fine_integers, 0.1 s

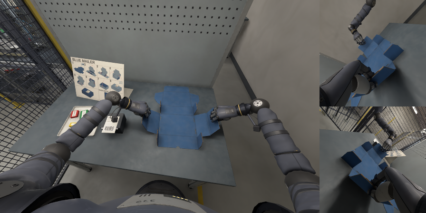R 515 -292 96, 21 18 -96, -5 98 17, 0, tips 15 37 125, 21 52 125, 5 51 126, -13 49 122, -28 48 109. L 515 127 94, 20 -17 -96, 4 98 -17, 0, tips 15 -41 124, 21 -55 125, 4 -54 125, -13 -53 121, -27 -51 109. Base. Head 4 51. Camera 126 6 679, 63 5 -78, 8 -100 0
51546,-29234,9615,-455,29163,2589,0,1522,3730,12458,2097,5185,12464,478,5072,12602,-1273,4913,12205,-2758,4839,10914,51470,12687,9429,296,29224,-2545,0,1515,-4078,12445,2098,-5510,12494,366,-5444,12523,-1273,-5310,12139,-2717,-5109,10863,0,0,0,756,8891

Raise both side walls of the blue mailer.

51566,-29243,9599,-403,29150,2578,277,1520,3477,12455,2093,5490,12465,587,5376,12598,-1377,5220,12206,-2756,5193,10914,51473,12688,9422,256,29213,-2542,275,1515,-3828,12445,2095,-5820,12495,367,-5750,12524,-1272,-5613,12142,-2715,-5465,10863,-1,0,1,748,8890
